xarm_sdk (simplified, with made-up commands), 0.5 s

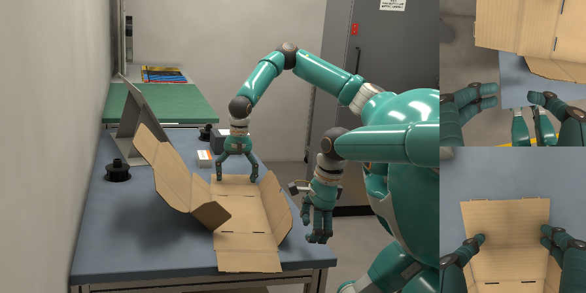R 506 -222 19, -1 0 -100, -100 2 1, 93, tips 0 -56 145, 12 54 147, -12 54 147. L 389 224 61, 12 -16 -98, 3 -99 16, 42, tips 0 30 130, 12 -29 131, -12 -30 131. Base. Camera 696 1137 566, -9 -95 -31, -100 8 5
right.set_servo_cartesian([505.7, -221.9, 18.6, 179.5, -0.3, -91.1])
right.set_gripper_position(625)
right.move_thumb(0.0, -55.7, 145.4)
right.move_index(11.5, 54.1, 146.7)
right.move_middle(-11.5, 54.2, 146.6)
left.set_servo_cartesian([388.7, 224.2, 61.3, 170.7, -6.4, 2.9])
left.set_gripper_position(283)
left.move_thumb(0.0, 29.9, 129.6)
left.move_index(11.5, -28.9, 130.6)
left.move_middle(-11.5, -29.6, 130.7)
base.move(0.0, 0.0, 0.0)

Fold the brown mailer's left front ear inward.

right.set_servo_cartesian([505.5, -222.8, 7.4, 180.4, -0.4, -91.3])
right.set_gripper_position(524)
right.move_thumb(0.0, -51.8, 145.6)
right.move_index(11.5, 50.6, 147.5)
right.move_middle(-11.5, 49.4, 147.6)
left.set_servo_cartesian([454.9, 225.0, 16.1, 169.5, -5.8, -1.2])
left.set_gripper_position(287)
left.move_thumb(0.0, 30.2, 129.1)
left.move_index(11.5, -29.0, 130.9)
left.move_middle(-11.5, -29.9, 130.8)
